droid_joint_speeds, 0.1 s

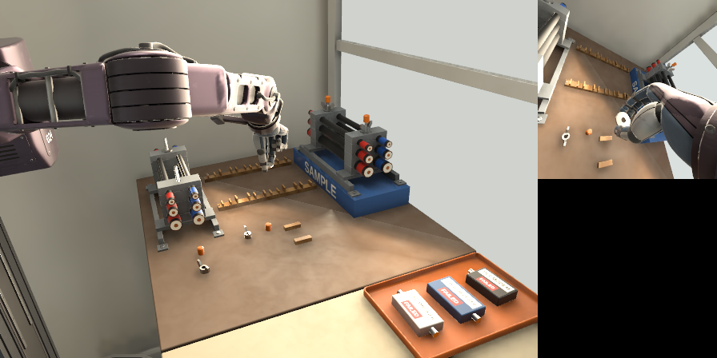R joints 100 45 -113 98 102 -38 -11, 528 -98 172, -1 -1 -100, 53 85 -1, 22, tips 13 22 104, 20 56 105, 6 56 105, -8 35 50, -18 34 45. Torso joints 698. Base. Camera 284 -857 529, 28 85 -44, 94 -34 -7

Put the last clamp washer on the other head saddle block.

[0.01, 0.01, 0.00, 0.02, -0.01, 0.00, 0.02, 0.91, 0.000, 0.000, 0.000, 0.000, 0.000, 0.000, 0.000, 0.000, 0.000, 0.000, 0.000, 0.000, 0.000, 0.000, 0.000, 0.000, -0.013, -0.002, 0.02]
